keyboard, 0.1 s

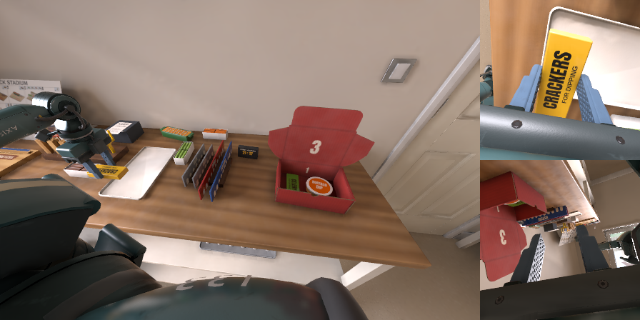R 466 270 126, -81 51 30, -35 0 -94, 40. L -439 357 379, -1 100 1, 12 -1 99, 44. Base. Head 27 40. Camera 474, 0 64 77, 100 0 0

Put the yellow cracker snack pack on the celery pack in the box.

L> d11 r12 e1 x2
